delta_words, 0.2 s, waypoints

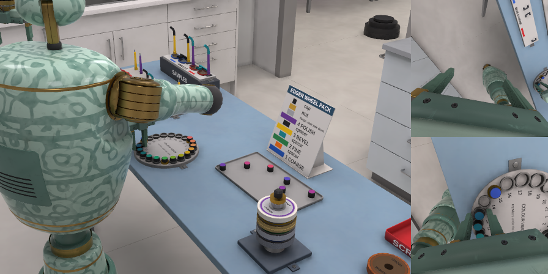R -233 877 1573, -1 100 0, 83 1 55, 32. L -679 574 1783, 0 100 0, 98 0 -20, 110. Base. Camera 911, 0 47 88, 100 0 0

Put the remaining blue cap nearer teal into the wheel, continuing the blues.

R right 7 up 25 near 3 tipaway 0 L right 0 B500500501
